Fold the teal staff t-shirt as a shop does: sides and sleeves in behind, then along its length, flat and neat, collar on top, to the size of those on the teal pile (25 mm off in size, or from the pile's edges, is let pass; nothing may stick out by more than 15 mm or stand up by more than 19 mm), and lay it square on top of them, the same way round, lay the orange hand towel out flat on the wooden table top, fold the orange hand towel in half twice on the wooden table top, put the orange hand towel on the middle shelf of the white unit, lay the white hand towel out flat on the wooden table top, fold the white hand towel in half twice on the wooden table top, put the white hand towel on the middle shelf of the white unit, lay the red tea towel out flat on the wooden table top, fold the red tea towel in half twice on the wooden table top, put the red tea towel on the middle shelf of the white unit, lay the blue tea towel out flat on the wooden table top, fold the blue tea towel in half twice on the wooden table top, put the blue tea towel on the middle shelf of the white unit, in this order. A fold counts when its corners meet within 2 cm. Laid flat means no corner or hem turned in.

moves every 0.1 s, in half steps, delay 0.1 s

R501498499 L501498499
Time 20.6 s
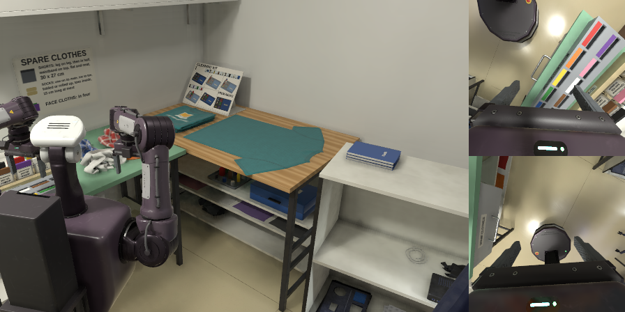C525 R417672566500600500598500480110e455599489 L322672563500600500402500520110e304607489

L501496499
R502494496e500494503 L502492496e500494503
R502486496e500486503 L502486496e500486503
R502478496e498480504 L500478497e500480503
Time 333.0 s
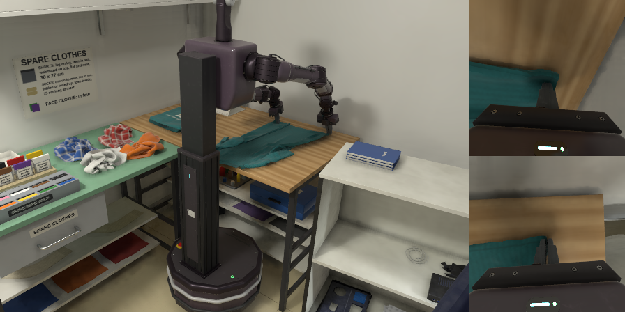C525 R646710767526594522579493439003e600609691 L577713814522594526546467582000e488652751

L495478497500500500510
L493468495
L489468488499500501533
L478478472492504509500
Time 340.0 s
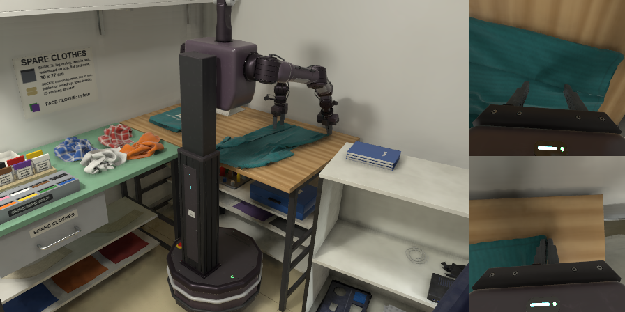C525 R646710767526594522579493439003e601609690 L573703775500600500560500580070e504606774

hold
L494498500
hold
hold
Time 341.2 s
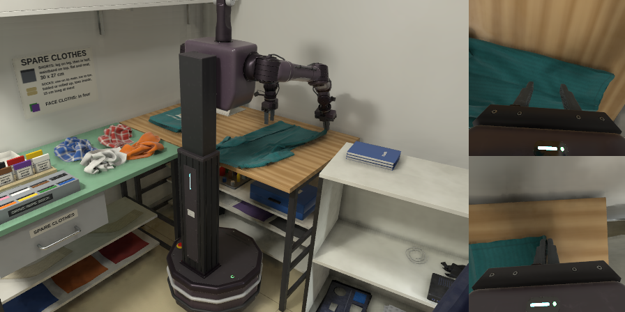C525 R642704771524594525579496439003e602606690 L557697777503600503556496583054e485602788

R478478514503500503500e492488512 L445488495501496499500
R479478513503500503500 L445490492501494499500
R478476514 L445492490501494499500
R478476511501502499500 L446494487500496500500e458492513
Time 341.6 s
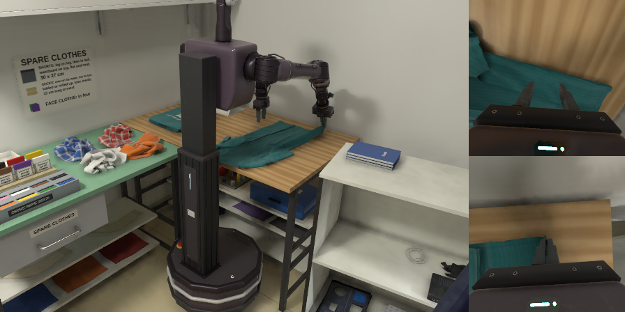C525 R637699775522594526579499439003e602603690 L545694776504600504552494585050e474601792

R477474513 L444496483500496500500
R479472513503502500500 L445496480500496500496
R478472514503502500500 L442498477500496500500
R479476513 L443498475500496500495e463492506
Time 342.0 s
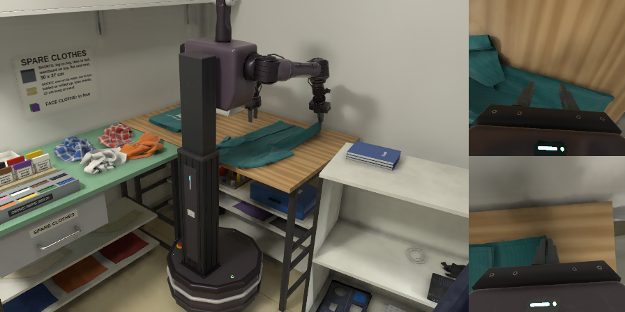C525 R633694778523593528578500437003e602600691 L533694772504600505550494587050e464600794

R476478516501502499500 L445498474500494500500e469490504
R476480516 L446496476e467494502
R474486515503502500500 L446498473500496500500
R472492517 L449498473501494499500
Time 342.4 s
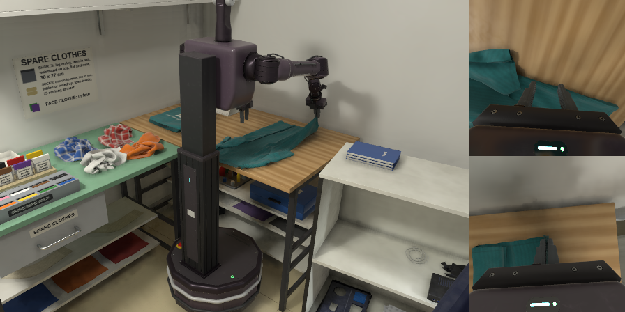C525 R627689783524593529577500436003e601599693 L519693766505600505546493589045e456599795

R469506519 L448500471500494500500
R468516521 L448502471499494501496
R463526522 L448504471499494501500
R462534523 L449506470499494501495
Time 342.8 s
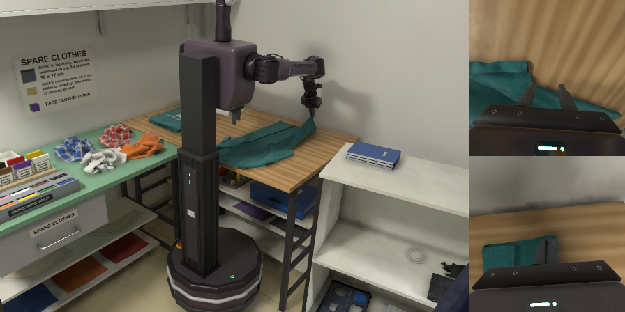C525 R620693788523593529577500436003e596602698 L508694760504600505542494591045e447600795

R463538522 L456506472499492501500
R465538521501500499500 L462504475499492501500
R468534518 L469504477
R471528515 L476504479499496501500
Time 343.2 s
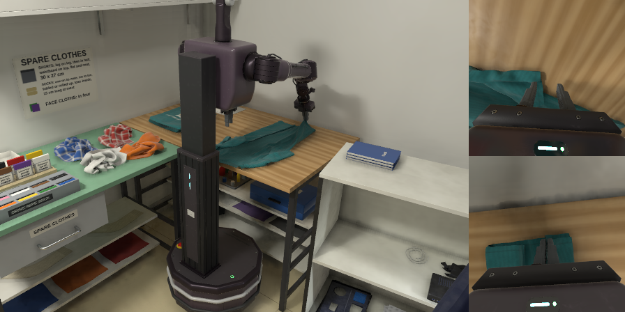C525 R613700793524593529577500436003e589608704 L500695756504600504537495593040e442602794

R475526514 L480504480e494500500
R474526513 L483504483500498500500e496500498
R475524511 L485504486500498500500e496500498
R477522510 L488504487499498501500
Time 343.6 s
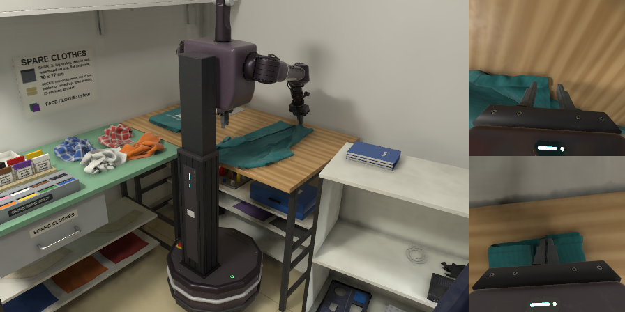C525 R608707797524593529577500436003e581612709 L496696752503600504535496593040e440602793

R481518506 L493504493499498501500
R489512502 L496502496
hold
R498498494
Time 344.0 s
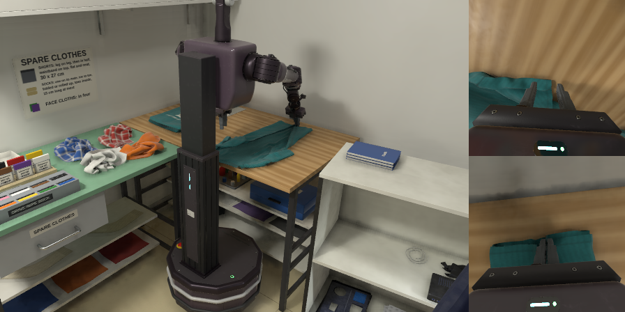C525 R604711799524593529577500436003e575615711 L494697751502600503534497594040e440602793

hold
hold
L500500497
hold
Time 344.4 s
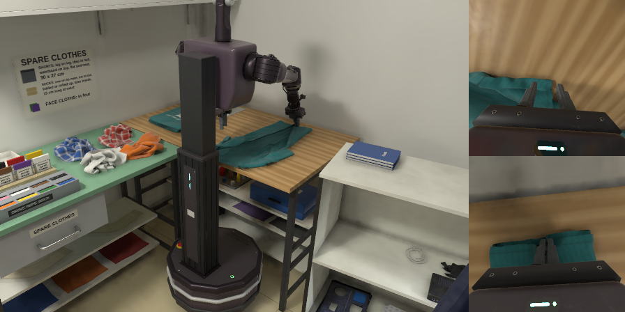C525 R604711799524593529577500436003e575615711 L494697751502600503534497594040e440602793

hold
R499498493 L500498497
hold
hold
hold
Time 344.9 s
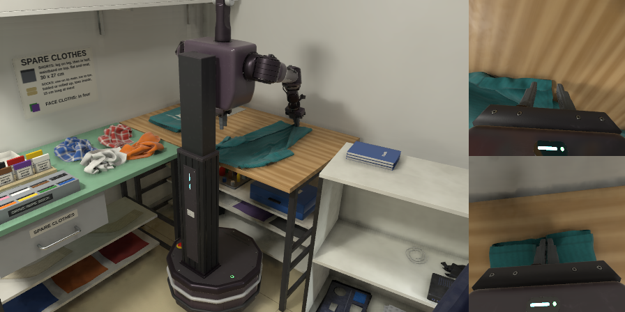C525 R604711799524593529577500436003e576615711 L494697751502600503534497594040e440602793

R506488489
R515478484
R527470476
R532464469e545470481
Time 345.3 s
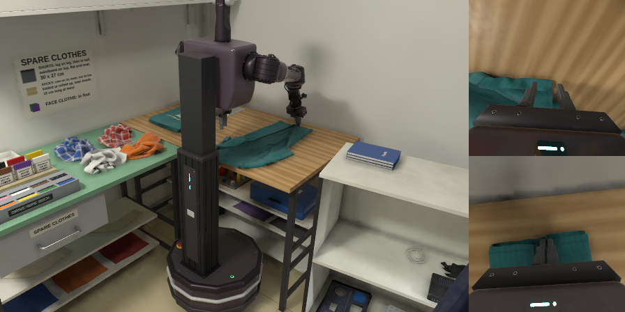C525 R609706796524593529577500436002e582612708 L494697751502600503534497594040e440602793

R536460468
R536462468
R537466467
R540466467
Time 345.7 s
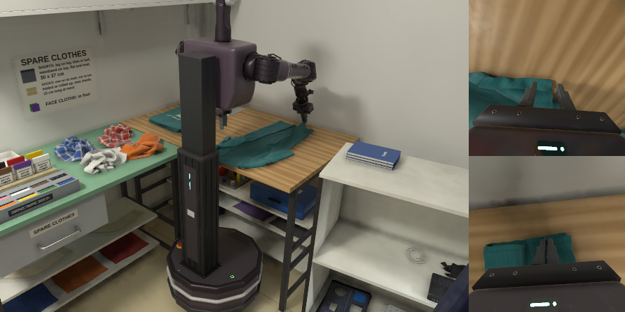C525 R616699790524593529577500436002e593605701 L494697751502600503534497594040e440602793

R543466467
R542466466
R540474464
R542482466
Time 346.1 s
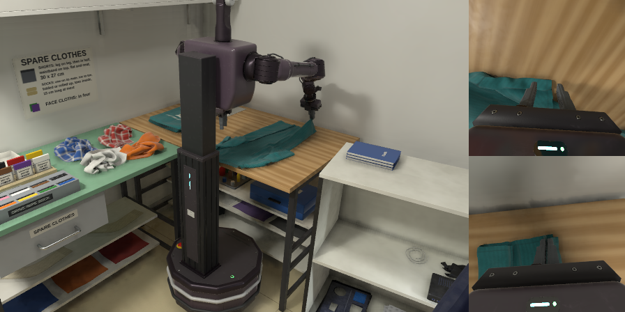C525 R625693783524593529577500436002e600601693 L494697751502600503534497594040e440602793

R542494466
R539506465e512500484
R534514469e506500492
R528510475e504504496
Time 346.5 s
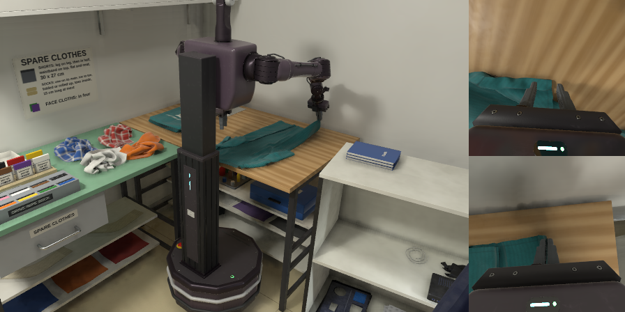C525 R634693776524593529577500436002e604600688 L495697751502600503534497594040e440602793

R509496489
R490482504
R473470518
R466474525
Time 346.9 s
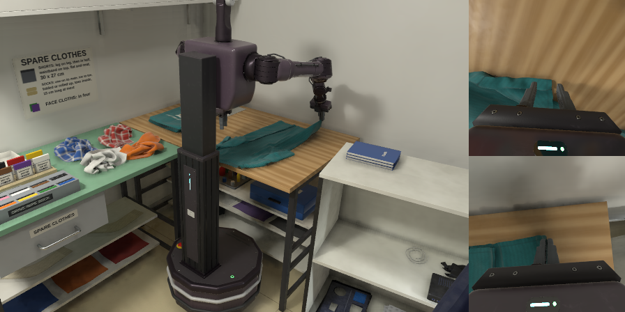C525 R633691777524593529577500436002e604599688 L495697751502600503534497594040e440602793

R464492526
R465512523
R466528522
R467536524
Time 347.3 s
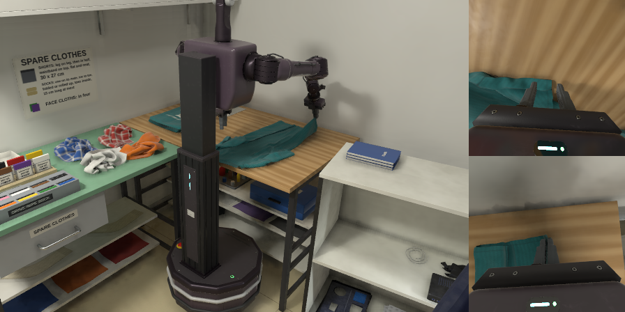C525 R625694784524593529577500436002e600601694 L494697751502600503534497594040e440602793

R466542522
R469536519
R480522510
hold
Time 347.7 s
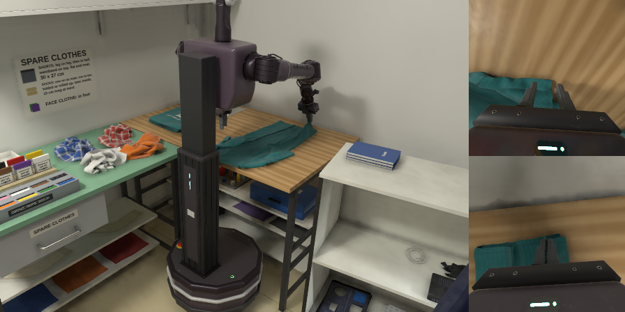C525 R620701788524593529577500436002e594606699 L494697751502600503534497594040e440602793

hold
hold
hold
hold
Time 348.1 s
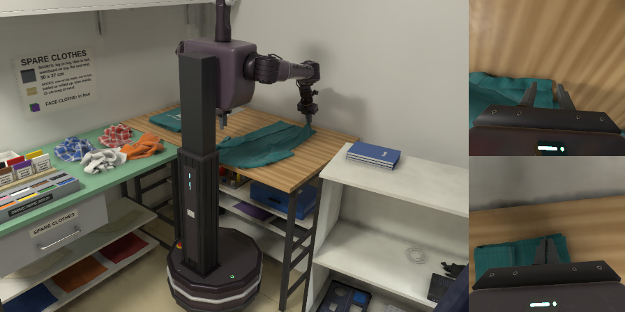C525 R620701788524593529577500436002e594606699 L494697751502600503534497594040e440602793

R500498500
hold
hold
hold
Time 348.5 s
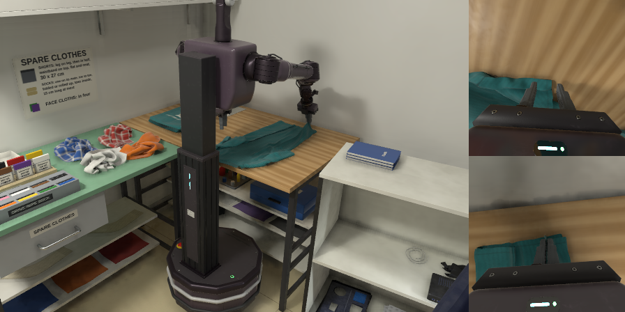C525 R620701788524593529577500436002e594606699 L494697751502600503534497594040e440602793

R497500497
R488510505
R477522513
R474526515
R474526515
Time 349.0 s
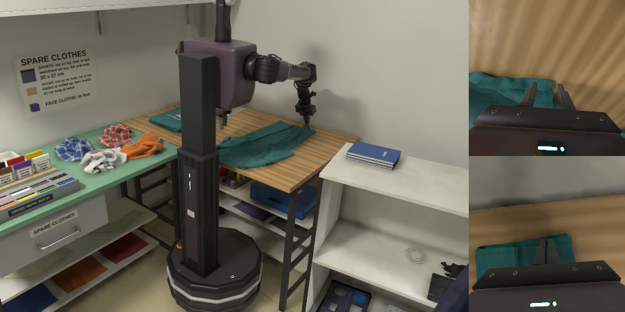C525 R616705791524593529577500436002e589610703 L494697751502600503534497594040e440602793

R475524514
R475524511
R483516507
R487512503500500500513
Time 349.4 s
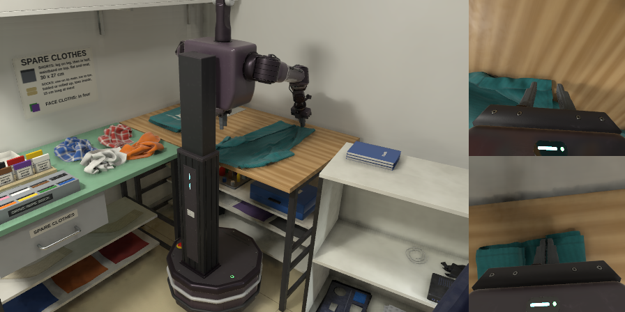C525 R611710795524593529577500436003e582614707 L494697751502600503534497594040e440602793

R490506504
R487506503500500500529
R486502505
R486498505
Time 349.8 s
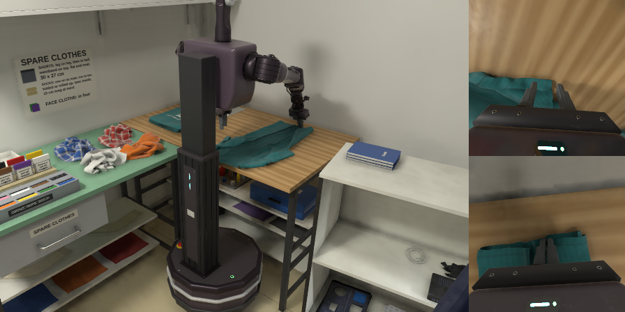C525 R608712797524593529577500436024e577616710 L494697751502600503534497594040e440602793

R491488502
R495480497
R499470493
R499466493
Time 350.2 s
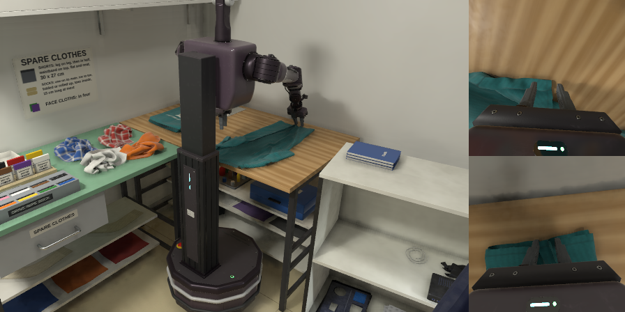C525 R607708798524593529577500436032e578614710 L494697751502600503534497594040e440602793

R498466494e514474498
R496466493
R497468484499498501500
R497470479496496501503
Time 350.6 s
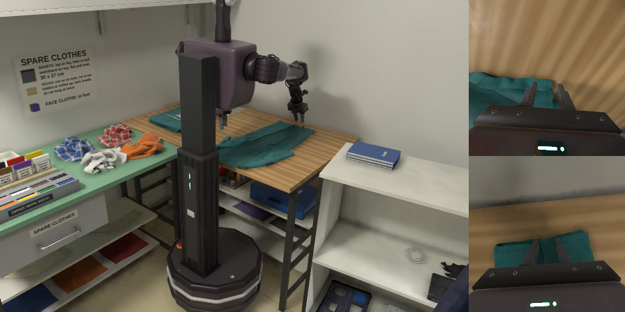C525 R607702797524593529577500436032e584608708 L494697751502600503534497594040e440602793

R498472464494494502500
R497472452494494502504
R498476438494494502500
R497478433494494502500
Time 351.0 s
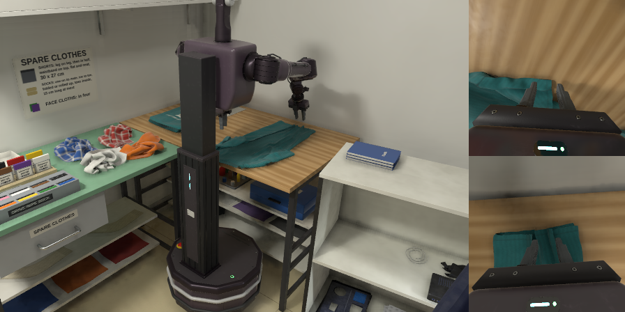C525 R606695785521595525580498440036e594602700 L494697751502600503534497594040e440602793

R497482439496494501500
R497486454
R497494476499498501500
hold
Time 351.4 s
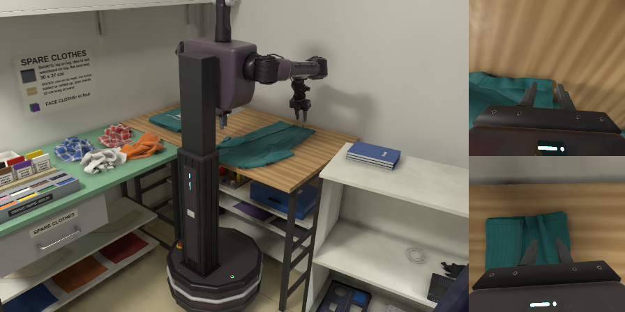C525 R606693778520595524582498443036e601600692 L494697751502600503534497594040e440602793

hold
hold
hold
L500498497
L501498499 B499500500
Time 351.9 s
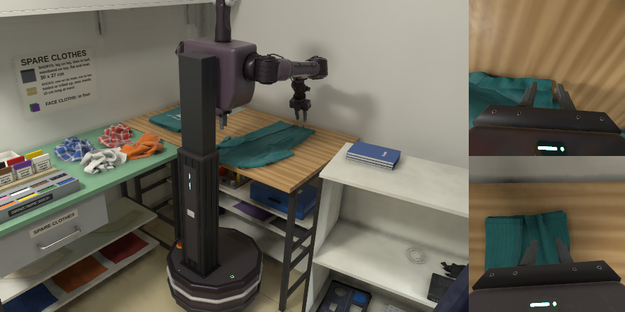C525 R606693778520595524582497443036e601600692 L495697751502600503534497594040e440602793

L503498503 B497500500
L502500506 B496499500
L502500506 B495499500
L505498506 B494499500
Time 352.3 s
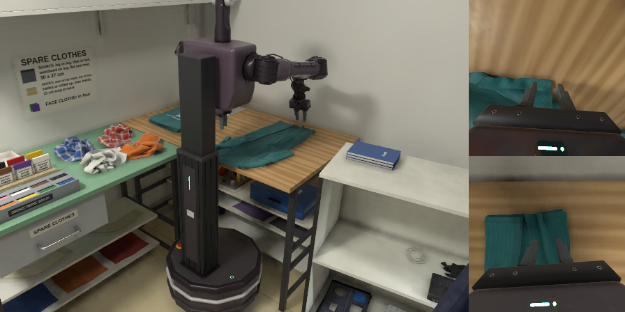C525 R605693777520595524582497443036e600600691 L494697751502600503534497594040e439602792

L509498510 B493499500
L509498513 B492498500
L510498515 B491498500
L510498515 B490498500
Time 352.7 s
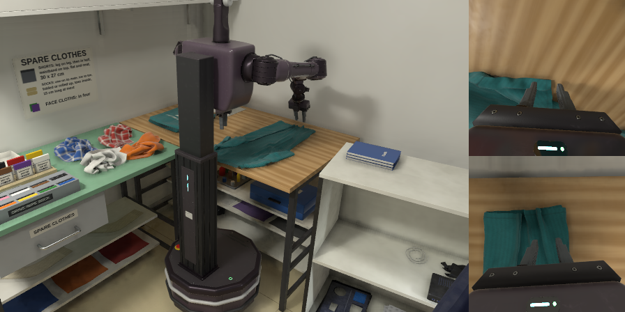C525 R604693774520595524582497443036e599600688 L495697751502600503534497594040e437602789

L510500518 B489498501
R499498496 L512500519 B487498501
L513498521 B487498500
L513498521 B486498500
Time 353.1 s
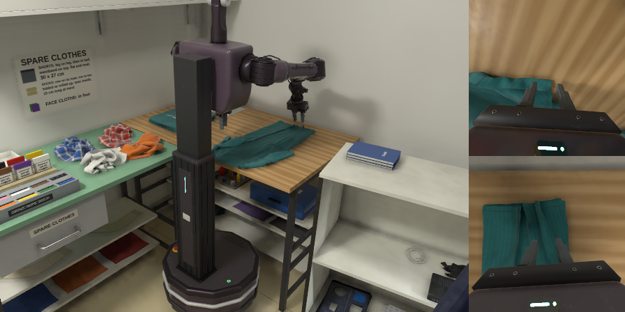C525 R600693768520595524582497443036e596600683 L494697751502600503534497594040e434601784

L516498524 B486497500
L517498525 B485497500
L516498524 B485497500
L514498525 B484497500
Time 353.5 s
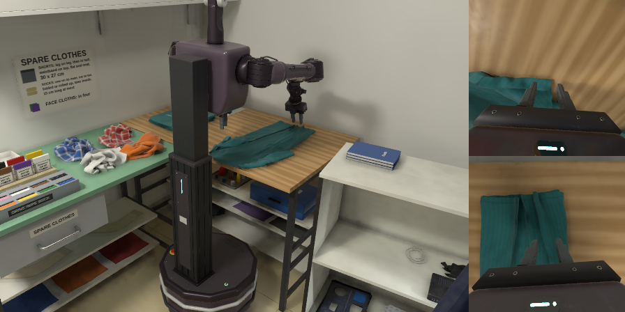C525 R597693762520595524582498443036e593600677 L495697751502600503534497594040e431600778

L515498526 B484497500
L515500526e513494502 B484497501
L517500528e515492502 B484497501
L517498528 B483497500
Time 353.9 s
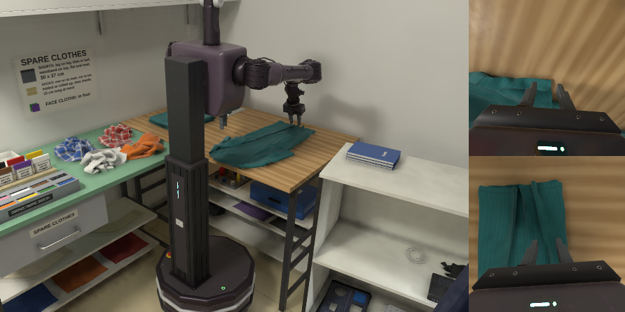C525 R593693756520595524582497443036e589600671 L495697752502600503534497594040e429599772

L515498526 B483497500
L514498525 B484497500
L515498526 B484497500
L517498528 B484497500
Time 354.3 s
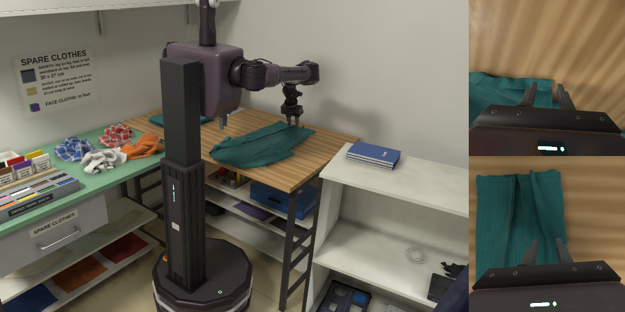C525 R590693750520595524582497443036e586600665 L495697751502600503534497594040e427599766

L514498525 B485498501
L514498522 B486498501
L514500522 B486497500
L513500523 B486497500
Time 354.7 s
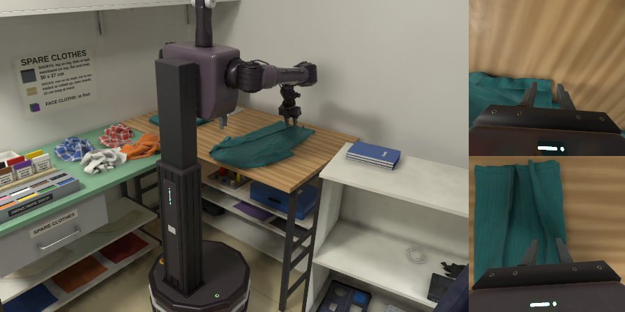C525 R586693744520595524582497443036e582600659 L495697752502600502534497594040e426599761

L512498519 B487498500
L512496516 B488498500
L510498518 B489498500
L510500518 B490498500
